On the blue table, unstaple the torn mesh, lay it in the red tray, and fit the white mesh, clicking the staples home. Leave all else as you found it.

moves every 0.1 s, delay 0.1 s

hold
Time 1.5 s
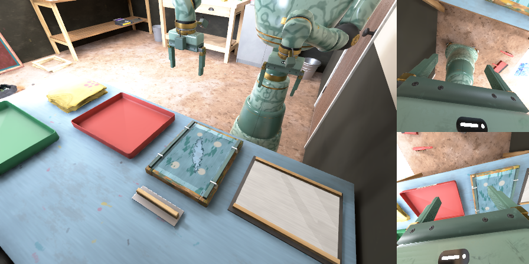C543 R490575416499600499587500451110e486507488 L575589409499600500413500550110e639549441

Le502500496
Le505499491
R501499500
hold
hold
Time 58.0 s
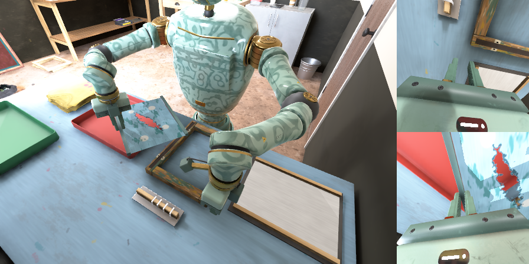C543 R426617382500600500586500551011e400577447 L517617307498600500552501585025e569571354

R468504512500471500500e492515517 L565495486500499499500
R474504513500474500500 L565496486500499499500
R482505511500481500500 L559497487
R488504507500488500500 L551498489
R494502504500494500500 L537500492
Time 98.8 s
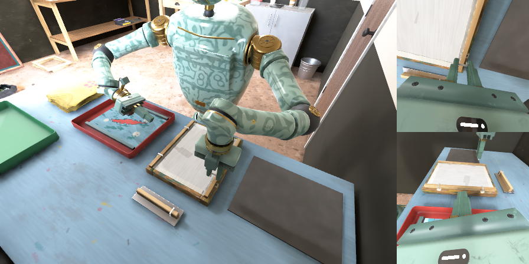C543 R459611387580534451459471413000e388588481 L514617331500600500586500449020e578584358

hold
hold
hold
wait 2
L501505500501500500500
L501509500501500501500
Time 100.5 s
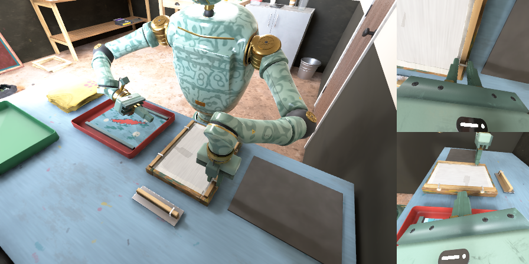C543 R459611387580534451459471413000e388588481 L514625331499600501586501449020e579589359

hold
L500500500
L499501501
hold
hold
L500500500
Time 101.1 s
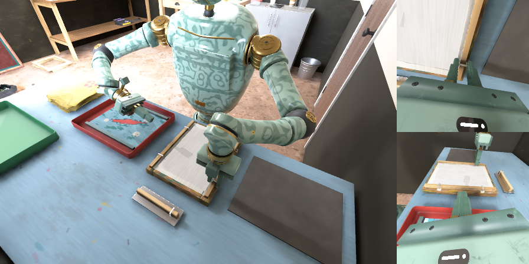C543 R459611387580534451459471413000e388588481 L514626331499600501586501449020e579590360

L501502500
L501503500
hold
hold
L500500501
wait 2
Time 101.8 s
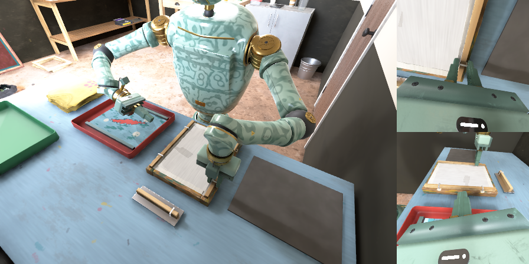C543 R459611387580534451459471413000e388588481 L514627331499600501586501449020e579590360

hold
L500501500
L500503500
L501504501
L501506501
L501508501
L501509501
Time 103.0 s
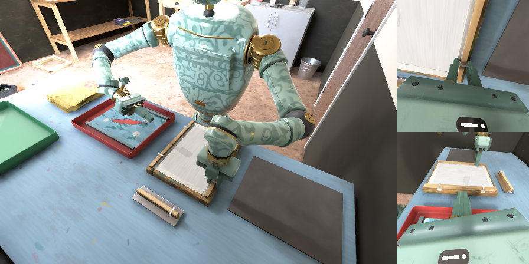C543 R459611387580534451459471413000e388588481 L514628331499600500586501449020e579591360

L501496500
L500495501
R500499501 L500496501
hold
hold
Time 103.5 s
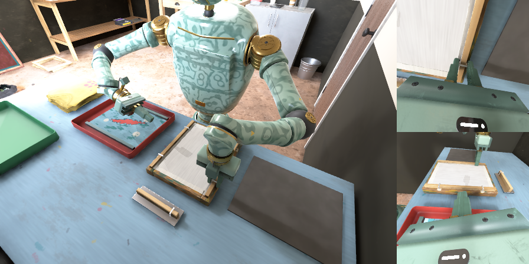C543 R459611387580534451459471413000e388588481 L514627331499600500586501449020e579590360

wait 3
L500500501
L500502501500500501513
L500502501
hold
hold
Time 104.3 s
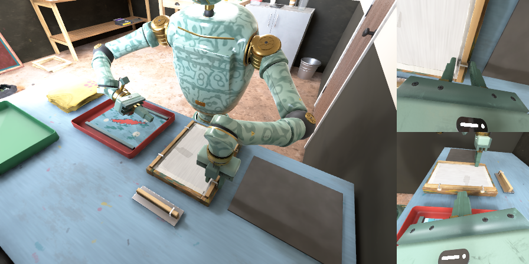C543 R459611387580534451459471413000e388588481 L514628331499600500586501449033e579591360

L500499500
L500495500
L500491501
L501487501
L500486500500499500500
L495489497500493500500
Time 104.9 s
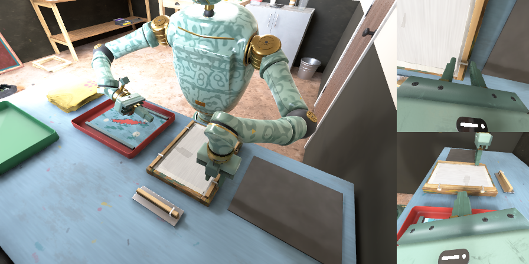C543 R459611387580534451459471413000e388588481 L514625331499600500586501449033e579589359

L490493493500485499500
L483495489501476500500
L478495485500469500500
L475496483500464500500
L473497482500462500500
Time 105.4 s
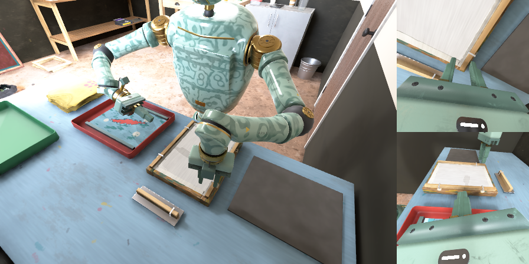C543 R459611387580534451459471413000e388588481 L506621326499600501599501486033e568582356

L473498482500461500500e466493498
L473498481499461500500
L473499481499461500500
L474501482499462500500
L476502484499465500500
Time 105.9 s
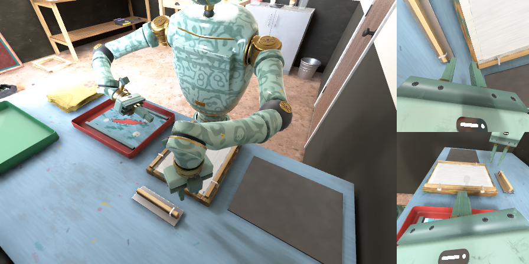C543 R459611387580534451459471413000e388588481 L492620315499600501583500555033e549577356

L479502486499470500500
L485502490499478500500
L490502493499486500500
L495501496499493501500
hold
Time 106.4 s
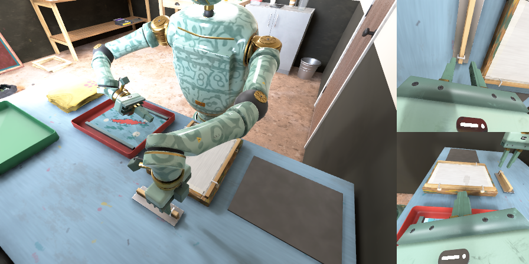C543 R459611387580534451459471413000e388588481 L483621310499600500554500584033e536573359

hold
hold
hold
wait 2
L501506500
L501513500
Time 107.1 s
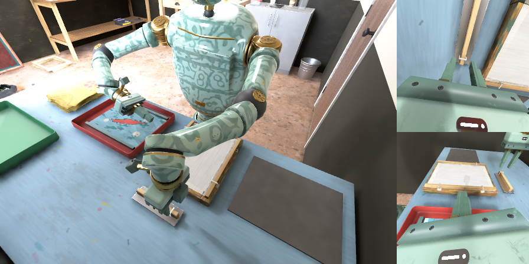C543 R459611387580534451459471413000e388588481 L483622309498600500553501585033e536573359

L501515501
L500512501
L500509500
L500507500
L500505501
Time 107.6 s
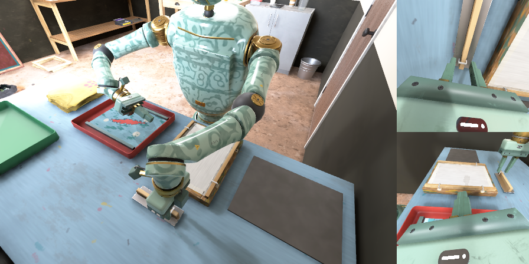C543 R459611387580534451459471413000e388588481 L483629309498600500553501585033e536576360

hold
L501500500500499499500
hold
L500499500500500500467
hold
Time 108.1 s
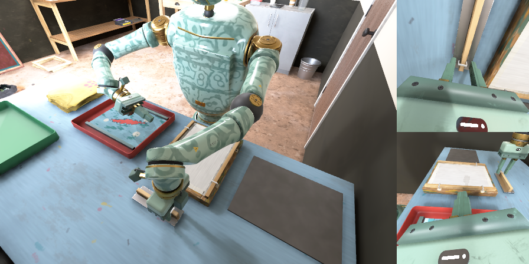C543 R459611387580534451459471413000e388588481 L483630309499600500552500585033e535577360

hold
hold
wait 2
L501497501
L501494501
L500491500
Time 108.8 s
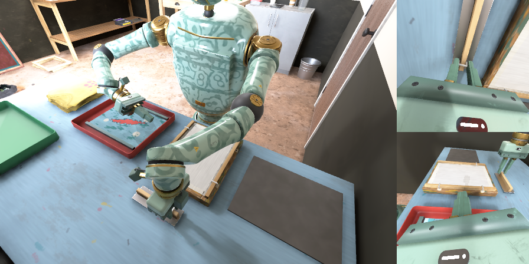C543 R459611387580534451459471413000e388588481 L483629309499600500552501585020e536576360

L500488500
L500486501
L502485502500499500500
L508487510500493500500
L517491520501485500500
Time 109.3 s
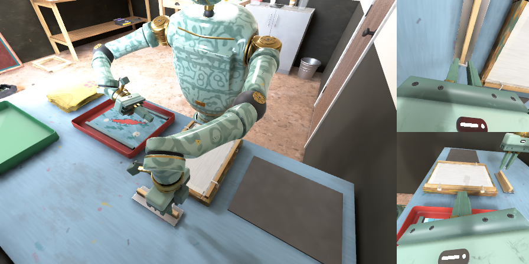C543 R459611387580534451459471413000e388588481 L483623310499600500551501586020e537574359

L528494530501476500500e555508489
L536493539501469500500
L542494547502465500500
L546495551503462500500
L547496553503460499500
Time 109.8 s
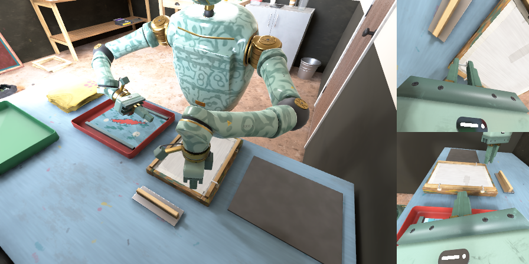C543 R459611387580534451459471413000e388588481 L503619331498600498494502600020e572575355

L547496553503460499500
L547497553502460499500
L546498552502461499500
L543499548502463500500
L537500541502468500500
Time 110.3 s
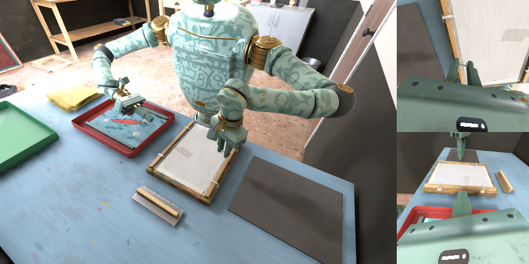C543 R459611387580534451459471413000e388588481 L525617356499600499435500576020e595569360

L527501531502476499500
L518501521502484499500
L509501511501492500500
hold
hold
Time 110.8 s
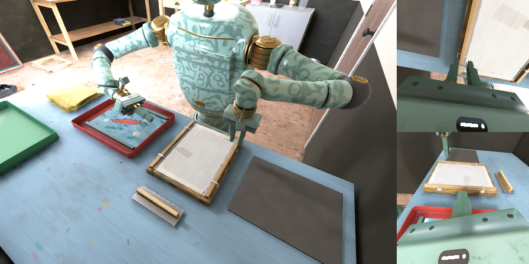C543 R459611387580534451459471413000e388588481 L536618368499600500414499552020e609566367

hold
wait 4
L501503501500499499500
L502506501499499499500
L502509500
L501510500
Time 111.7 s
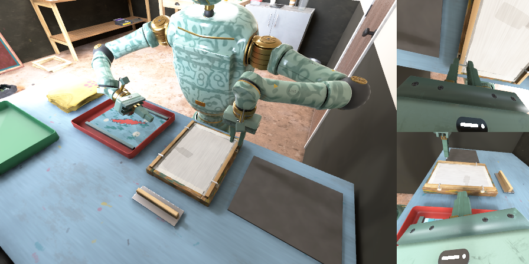C543 R459611387580534451459471413000e388588481 L536619368500600500414500551020e608566367

L500510500
L500508501
L500507501
L500505501
L500503500
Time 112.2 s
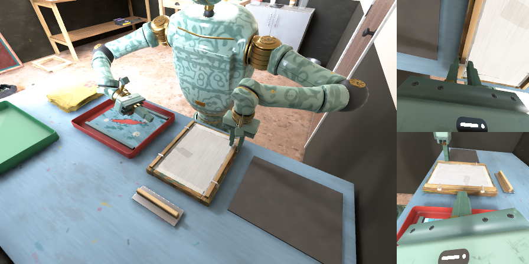C543 R459611387580534451459471413000e388588481 L536624368500600500414500551020e609568367

L501501500
L502500500
hold
L500500500
L499500500
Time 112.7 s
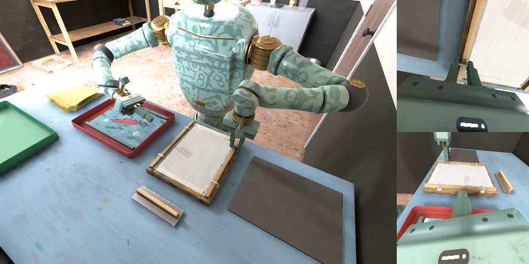C543 R459611387580534451459471413000e388588481 L536625368500600500414500551020e609569368

L498500501
hold
L500500501
L501501500
L501502500
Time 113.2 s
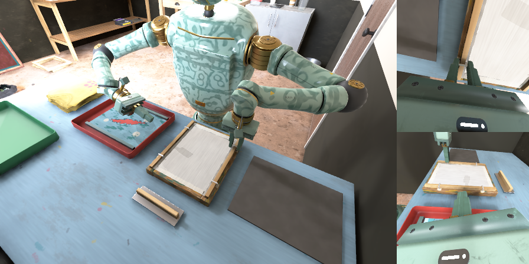C543 R459611387580534451459471413000e388588481 L536626368500600500414500551020e608569367

L501503500
hold
L500501501
hold
hold
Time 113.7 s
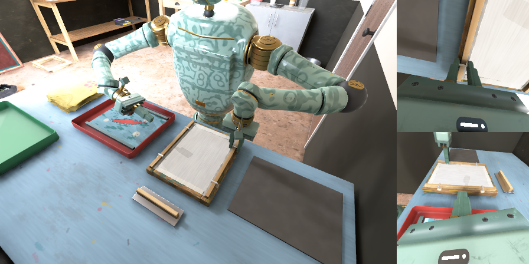C543 R459611387580534451459471413000e388588481 L536627368500600500414500551020e609569367

L501501501
L501503501
L500504501
L500505500
L501507500
L501508500
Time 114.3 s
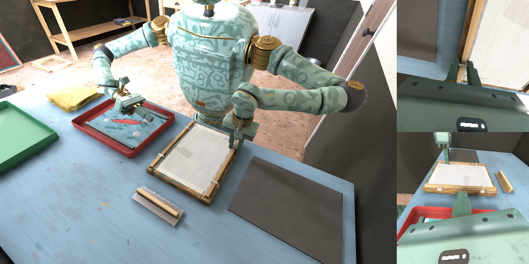C543 R459611387580534451459471413000e388588481 L536627368500600499414500551020e609570367

L501508501
L501507501
L501503501
L501499501
L501497501
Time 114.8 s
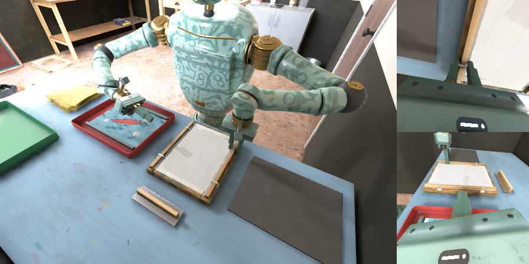C543 R459611387580534451459471413000e388588481 L536628368500600499414500551020e609570368

L501494501
hold
hold
hold
hold
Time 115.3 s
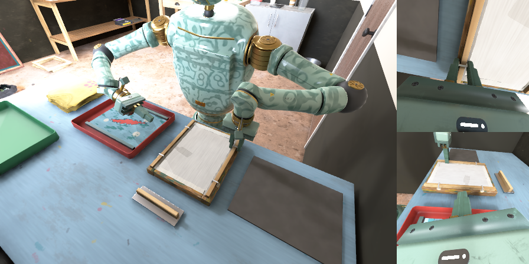C543 R459611387580534451459471413000e388588481 L536627368500600499414500551020e609569367

hold
hold
L499501500
L499503500500500500513
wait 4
L501496501
L501491501
